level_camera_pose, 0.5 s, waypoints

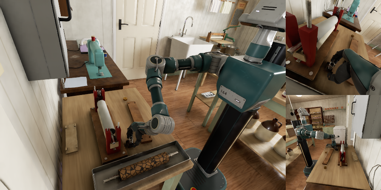R 8 565 456, -25 96 -12, -42 0 91, 40, tips 14 20 124, 24 74 125, 7 75 125, -10 40 66, -21 39 60. Base. Camera 1339, 6 55 84, 99 -10 0
R502641364475596488458500591040t500500500i500500500m500500500r500500500l500500500 B500500500

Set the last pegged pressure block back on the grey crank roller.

R501644364475596488457501590031t501503501i500495500m500494500l501500500
